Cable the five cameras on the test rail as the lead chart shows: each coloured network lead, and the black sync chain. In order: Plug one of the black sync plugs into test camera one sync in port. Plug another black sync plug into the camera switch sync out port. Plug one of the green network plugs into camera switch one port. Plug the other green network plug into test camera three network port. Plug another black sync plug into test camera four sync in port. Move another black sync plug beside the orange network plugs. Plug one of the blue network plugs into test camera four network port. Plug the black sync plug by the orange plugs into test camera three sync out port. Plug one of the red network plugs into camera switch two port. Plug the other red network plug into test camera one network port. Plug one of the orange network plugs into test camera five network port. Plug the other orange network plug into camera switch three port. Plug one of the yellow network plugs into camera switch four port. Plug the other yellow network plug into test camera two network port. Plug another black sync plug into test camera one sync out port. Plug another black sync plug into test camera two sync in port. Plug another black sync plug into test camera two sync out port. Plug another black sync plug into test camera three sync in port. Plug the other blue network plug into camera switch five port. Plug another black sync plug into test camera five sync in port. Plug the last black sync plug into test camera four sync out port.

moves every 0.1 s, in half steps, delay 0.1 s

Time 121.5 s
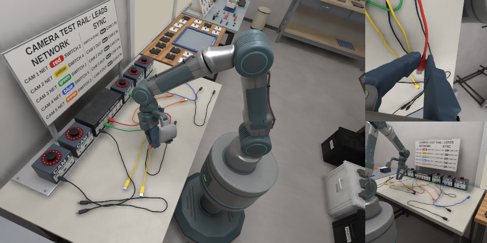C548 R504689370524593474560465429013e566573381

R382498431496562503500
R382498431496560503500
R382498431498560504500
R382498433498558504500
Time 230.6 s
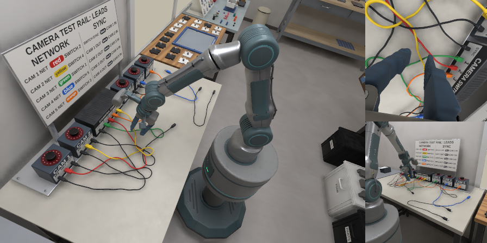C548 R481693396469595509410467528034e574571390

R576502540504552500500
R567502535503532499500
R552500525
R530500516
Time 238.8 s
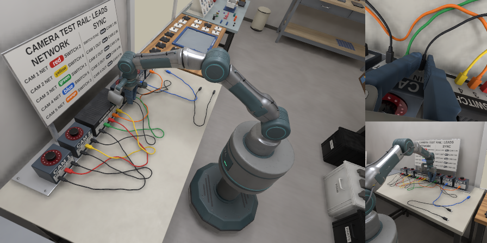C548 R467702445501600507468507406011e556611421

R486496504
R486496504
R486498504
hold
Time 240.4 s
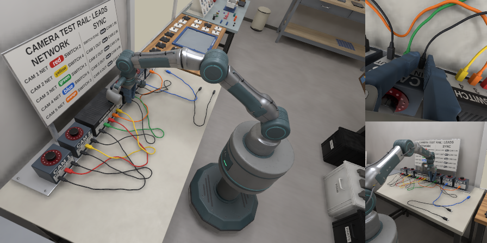C548 R465700446500600507468507405015e555613421

R539448538496502503500
R554460569492506503500
R558482592489508503500
R560498606487508502500
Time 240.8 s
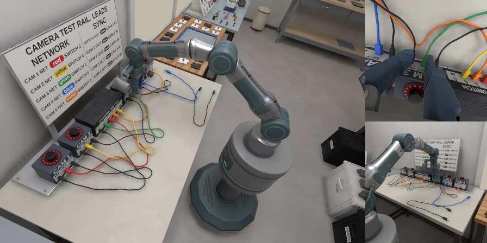C548 R474692457498600503465502406028e562605426

R560500606485508503500
R560500604484510505500
R560498604486512506500
R560496606486512506500
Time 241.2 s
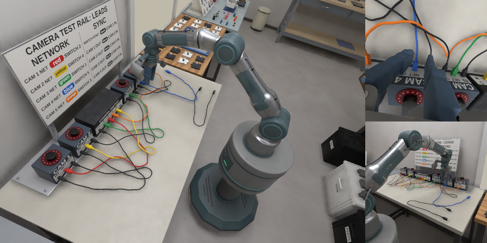C548 R486692480495599492459490409028e570602440

R560498606483512507500
R560500606485510508500
R560500606486510506500
R559498603487510507500
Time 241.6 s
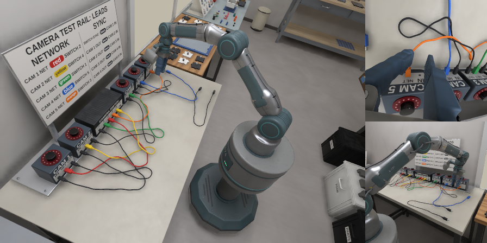C548 R499692504488597480453477415028e577605455

R557500602487510507500
R553502596490508506500
R548506584494506503500
R535510562
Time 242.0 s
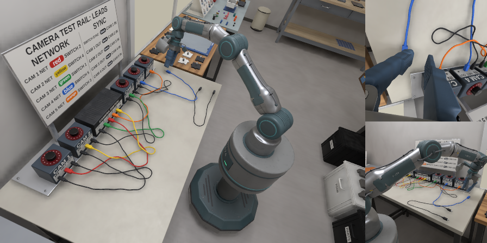C548 R511693526482594472448467421028e583615470

R524514540499502502500
R511510517
R505502503500500500500
hold
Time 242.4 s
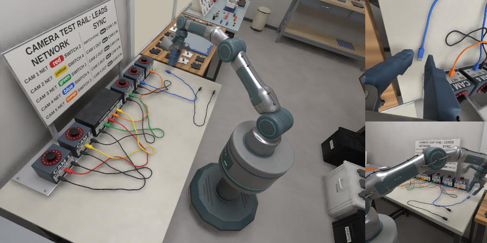C548 R515696534481594471448465422028e585622477

R502498496
hold
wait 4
R500520491500498500491
R499542486500494500500
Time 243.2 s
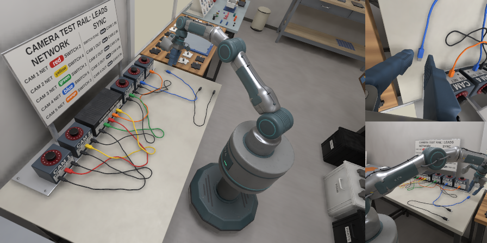C548 R515696534481594471448466422028e585623477

R498552483500494500500
R500542487502496501500
R501528489
R499514493
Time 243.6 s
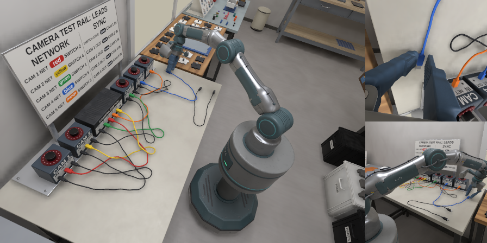C548 R514706531482594471451466420019e583624477

R500508496500500500500
R500508496
R502506496
R503504499
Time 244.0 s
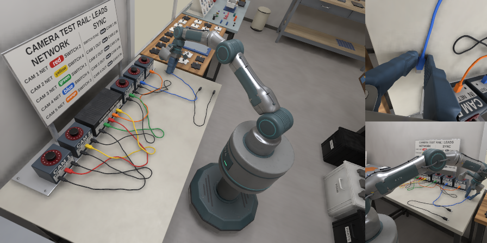C548 R514709530482594471451466420019e583625477

R503506499
hold
R502504496
R502504496500500500482
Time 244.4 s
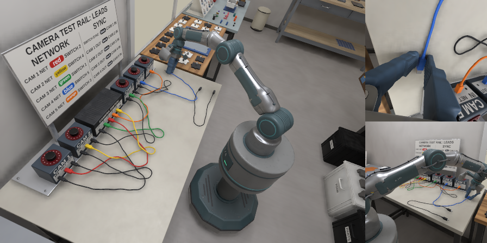C548 R514710531482594471451466420018e583625477

hold
hold
hold
hold
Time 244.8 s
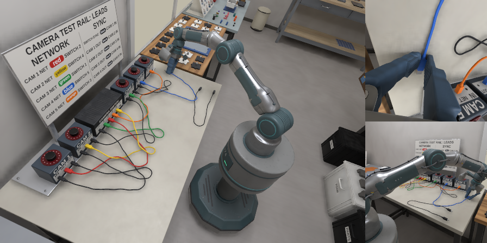C548 R514710531482594471451466420013e583625477

hold
R504482497
R504460497
R501428494500498500500
R495412479
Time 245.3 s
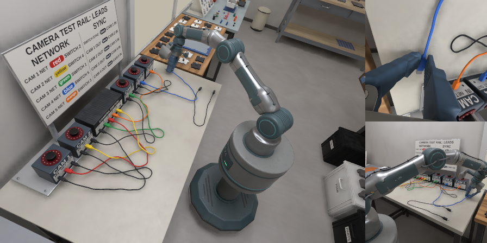C548 R514705530482594471451466420013e583623476

R481418442499496502500
R463438406499494502500
R455464384500494500500
R452486376497494501500
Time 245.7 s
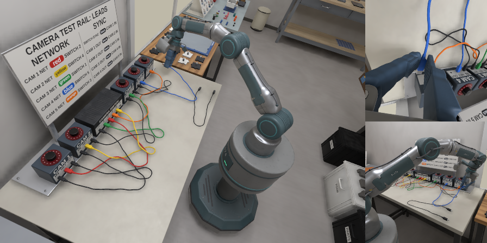C548 R508690516483594471454466418013e583612468

R451494375497492501500
R451496375499492502500
R451496375499492502500
R452496376498492504500
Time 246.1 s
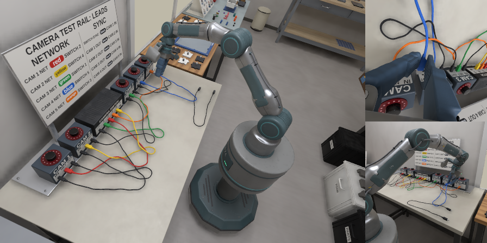C548 R497689489484594469459465416013e579601454

R452496376498492504500
R451496375498492504500
R452496373497492501500
R451496375497492501500
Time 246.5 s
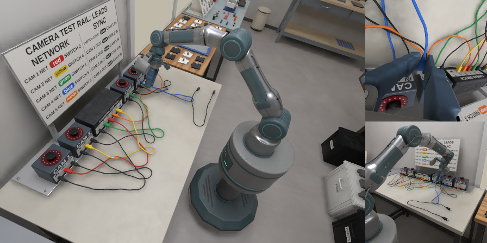C548 R485689462484593468465464414013e575597441

R451498375498494504500
R449504378498494504500
R448520396
R449540421499496502500
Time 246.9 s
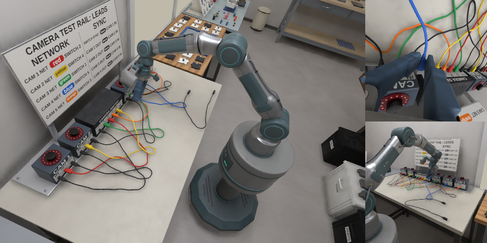C548 R474690435485593466469463412013e569597430

R459550458
R473546488
R487526502
hold
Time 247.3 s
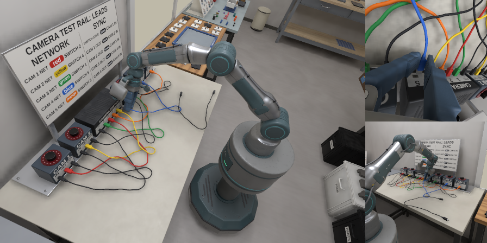C548 R465700428486593465471463412013e561606426

R503498499
hold
hold
hold
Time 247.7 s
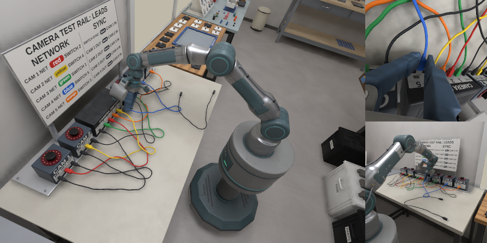C548 R465701428485593465471463412013e561606426

hold
hold
hold
R499496502
